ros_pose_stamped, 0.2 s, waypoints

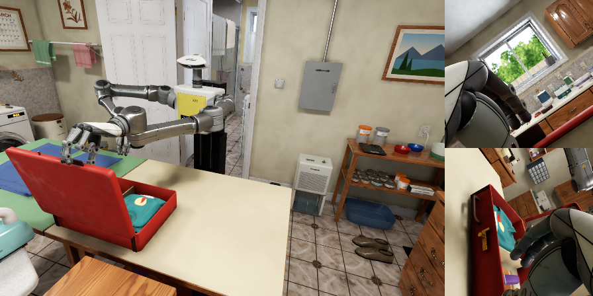R 593 -94 983, 51 14 -85, 27 91 31, 39, tips 14 23 134, 26 78 136, 7 78 135, -11 44 71. L 1001 247 1204, 73 7 -68, -68 -6 -73, 51, tips 9 5 134, 25 -62 136, 7 -62 135, -11 -43 71. Base. Camera 1296 852 1497, -81 -43 -40, -48 87 4
right_pose: {position: {x: 0.5932, y: -0.0941, z: 0.9834}, orientation: {x: 0.173, y: 0.946, z: 0.120, w: 0.246}}
right_gripper: {position: 0.0389}
right_thumb: {thumb_x: 0.0141, thumb_y: 0.0233, thumb_z: 0.1342}
right_index: {index_x: 0.0260, index_y: 0.0783, index_z: 0.1355}
right_middle: {middle_x: 0.0065, middle_y: 0.0784, middle_z: 0.1353}
right_ring: {ring_x: -0.0106, ring_y: 0.0439, ring_z: 0.0710}
left_pose: {position: {x: 1.0015, y: 0.2473, z: 1.2042}, orientation: {x: -0.678, y: 0.618, z: -0.266, w: 0.297}}
left_gripper: {position: 0.0508}
left_thumb: {thumb_x: 0.0094, thumb_y: 0.0053, thumb_z: 0.1341}
left_index: {index_x: 0.0252, index_y: -0.0618, index_z: 0.1356}
left_middle: {middle_x: 0.0068, middle_y: -0.0615, middle_z: 0.1350}
left_ring: {ring_x: -0.0106, ring_y: -0.0432, ring_z: 0.0712}
base: {forward: 0.0000, left: 0.0000, turn_left: 0.000}

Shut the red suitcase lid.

right_pose: {position: {x: 0.5933, y: -0.0943, z: 0.9834}, orientation: {x: 0.173, y: 0.946, z: 0.121, w: 0.246}}
right_thumb: {thumb_x: 0.0141, thumb_y: 0.0230, thumb_z: 0.1342}
right_index: {index_x: 0.0260, index_y: 0.0778, index_z: 0.1355}
right_middle: {middle_x: 0.0065, middle_y: 0.0779, middle_z: 0.1352}
right_ring: {ring_x: -0.0106, ring_y: 0.0438, ring_z: 0.0705}
left_pose: {position: {x: 1.0035, y: 0.2476, z: 1.1928}, orientation: {x: -0.687, y: 0.614, z: -0.259, w: 0.291}}
left_gripper: {position: 0.0507}
left_thumb: {thumb_x: 0.0093, thumb_y: 0.0048, thumb_z: 0.1337}
left_index: {index_x: 0.0252, index_y: -0.0616, index_z: 0.1356}
left_middle: {middle_x: 0.0069, middle_y: -0.0619, middle_z: 0.1351}
left_ring: {ring_x: -0.0106, ring_y: -0.0432, ring_z: 0.0713}
base: {forward: 0.0000, left: -0.0001, turn_left: 0.000}
